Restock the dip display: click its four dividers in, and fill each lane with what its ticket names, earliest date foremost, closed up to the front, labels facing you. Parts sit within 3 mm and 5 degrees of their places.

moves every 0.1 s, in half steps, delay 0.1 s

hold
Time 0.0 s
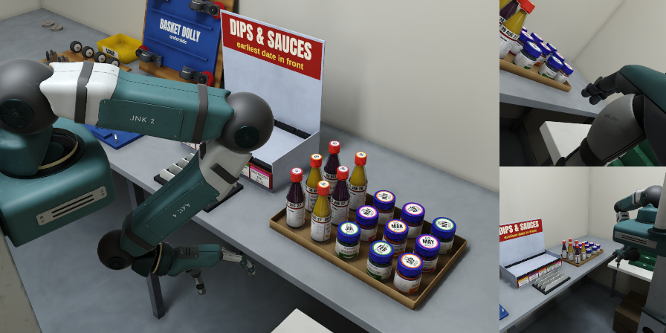C536 R481709445547588508588453505096t515488623i524605624m506606625e494613442

hold
Ri501500500
Ri502500500m501500500
Rm502500500
Rm502500500
hold
Ri501500500
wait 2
B500500503
B500500510
B500500521
B500500533
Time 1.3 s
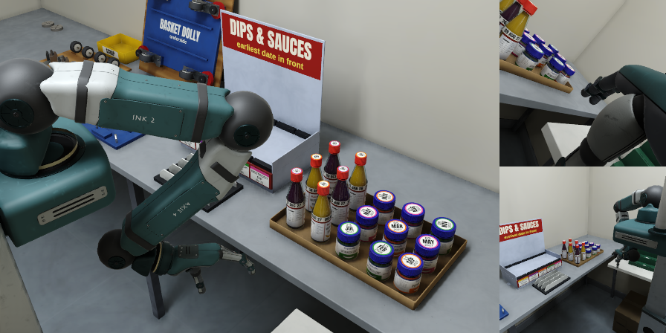C536 R481709447546588509588453507096t515488623i524605624m506606625e493613443

B500500543
B500500552
R498500501 B500500559
B500500566
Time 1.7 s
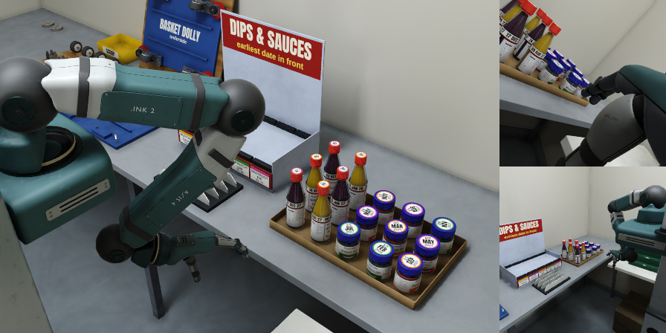C536 R477709458545588516586453519096t515488623i524605624m506606625e490613455

B500500571
B500500576
R501500502 B500500579
B500500580
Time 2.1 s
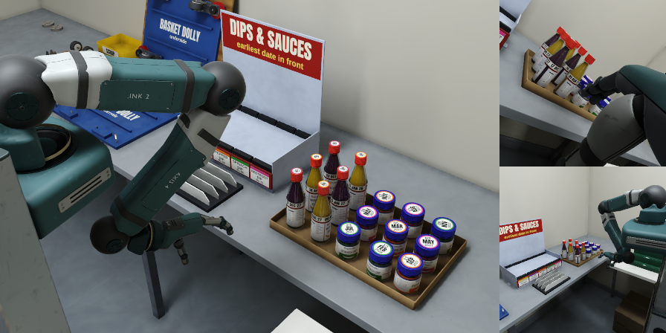C536 R467709474540588525580453537096t515488623i524605624m506606625e482613473

B500500580
R500500500500500500500 B500500579
B500500576
B500500571
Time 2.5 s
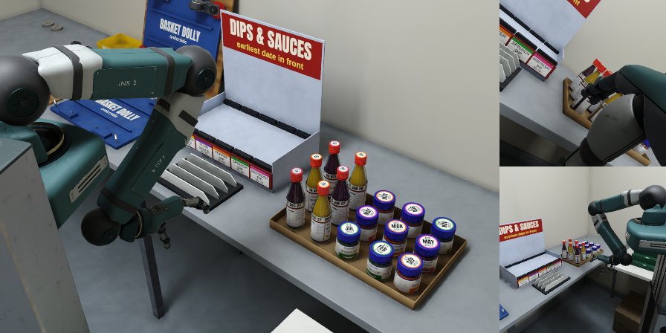C536 R454710489533588534569453555096t515488623i524605624m506606625e468613492

B500500565
B500500558
B500500550
B500500541
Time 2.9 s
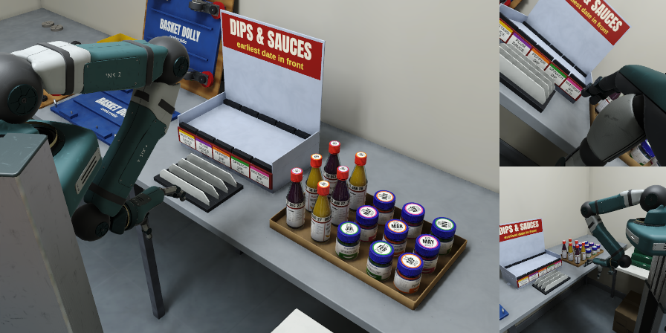C536 R441710498526588539557453567096t515488623i524605624m506606625e453613504

B500500532
B500500521
R502500499 B500500510
B503500507
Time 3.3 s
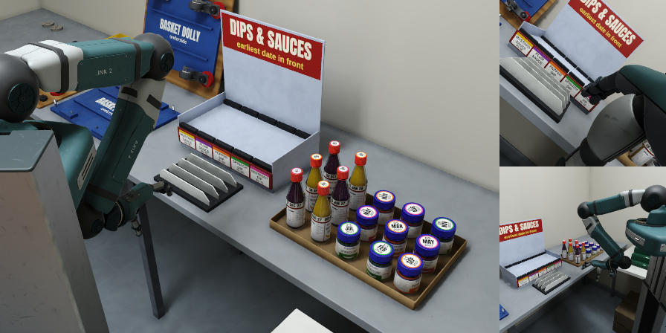C536 R434710501523588542551453572096t515488623i524605624m506606625e445613509

B510500515
B520501530
R498500504 B529501544
B536502554
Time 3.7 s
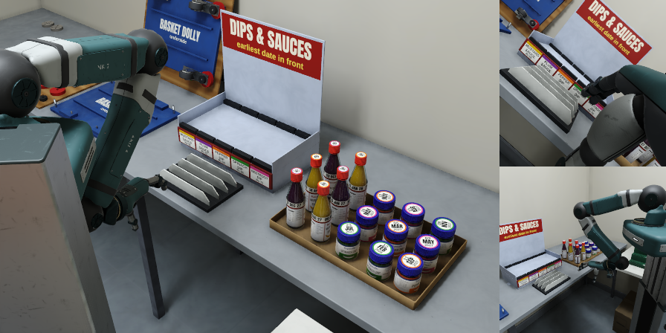C536 R429709508520588543547453575096t515488623i524605624m506606625e441613515

B541502563
B546503570
B548503574
B549503575
